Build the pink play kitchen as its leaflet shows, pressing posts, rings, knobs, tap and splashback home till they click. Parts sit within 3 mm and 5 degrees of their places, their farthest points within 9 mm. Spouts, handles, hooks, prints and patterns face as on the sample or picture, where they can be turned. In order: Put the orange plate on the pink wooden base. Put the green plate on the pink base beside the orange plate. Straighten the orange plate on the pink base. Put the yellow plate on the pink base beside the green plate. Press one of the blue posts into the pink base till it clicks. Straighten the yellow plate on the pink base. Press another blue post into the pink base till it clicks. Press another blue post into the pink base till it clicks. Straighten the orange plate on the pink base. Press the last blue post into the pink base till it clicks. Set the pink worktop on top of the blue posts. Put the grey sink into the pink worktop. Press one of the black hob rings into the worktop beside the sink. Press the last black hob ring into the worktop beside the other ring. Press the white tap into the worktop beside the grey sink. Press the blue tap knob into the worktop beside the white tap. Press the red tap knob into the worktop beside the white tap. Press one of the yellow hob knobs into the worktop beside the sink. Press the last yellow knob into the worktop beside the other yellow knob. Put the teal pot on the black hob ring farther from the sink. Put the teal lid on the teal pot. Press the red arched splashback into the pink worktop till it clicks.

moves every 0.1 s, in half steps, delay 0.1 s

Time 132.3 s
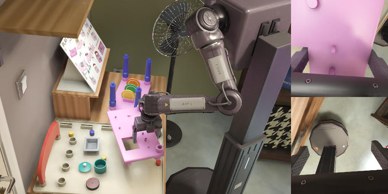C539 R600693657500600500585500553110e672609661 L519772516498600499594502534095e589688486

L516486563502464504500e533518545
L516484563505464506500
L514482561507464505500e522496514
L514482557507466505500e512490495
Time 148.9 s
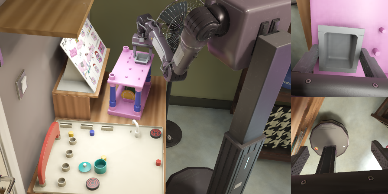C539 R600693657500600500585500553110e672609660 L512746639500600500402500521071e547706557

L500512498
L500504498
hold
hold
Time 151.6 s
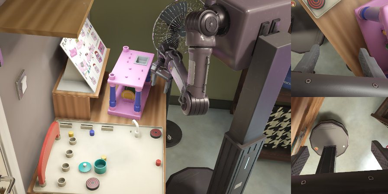C539 R600693657500600500585500553110e672609660 L535756584493600495427499569069e563704500

L499576432496516502500
L497578434498514502500
L498580436498514500500
L498576438498514500500e514484480
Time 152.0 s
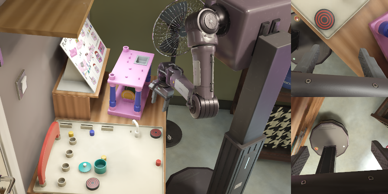C539 R600693657500600500585500553110e672609660 L535773569491599494437499577069e569697489

L496570444500512502500e502486484
L496556456500510502500e499492490
L499540470500506500500e498498496
L498522484
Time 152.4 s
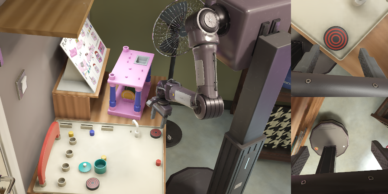C539 R600693657500600500585500553110e672609660 L534789557490599493444500583069e571694486

hold
L502500498
hold
hold
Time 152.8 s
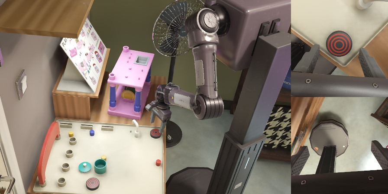C539 R600693657500600500585500553110e672609660 L534792555490599494445500583069e571694485

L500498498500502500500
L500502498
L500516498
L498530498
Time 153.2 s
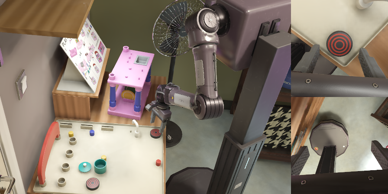C539 R600693657500600500585500553110e672609660 L534792555490599494446500584069e570694485

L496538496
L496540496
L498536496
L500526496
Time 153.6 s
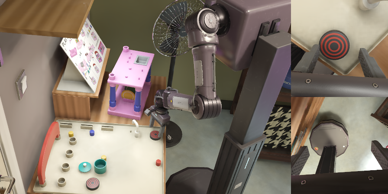C539 R600693657500600500585500553110e672609660 L533799555490599493446500584069e569697488

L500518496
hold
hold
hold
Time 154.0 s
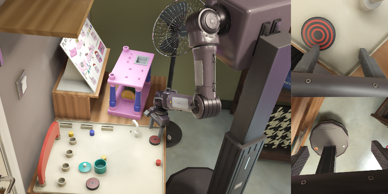C539 R601693657500600500585500553110e672609661 L533801555491599492446502584069e569698490

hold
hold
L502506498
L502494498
